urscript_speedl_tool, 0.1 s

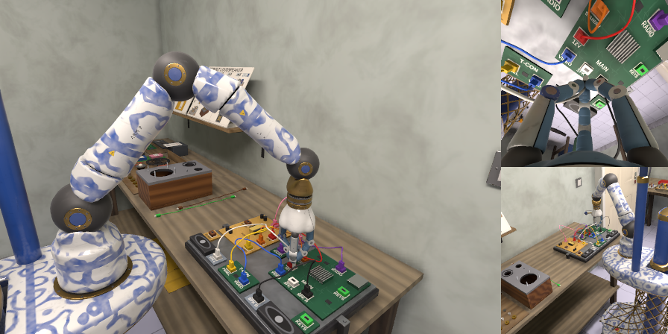R 122 452 613, 0 100 1, 71 1 -70, 2, tips 0 -9 147, 9 5 147, -6 4 146. Base. Camera 588, 1 33 95, 100 -2 0

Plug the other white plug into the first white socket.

speedl(in_tool([0.000, 0.000, 0.008, 0.00, 0.00, 0.00]), a=5)
rq_move(255)
set_thumb([0.000, 0.000, 0.000])
set_index([0.000, 0.000, 0.000])
set_middle([0.000, 0.000, 0.000])
set_base([0.000, 0.000, 0.00])
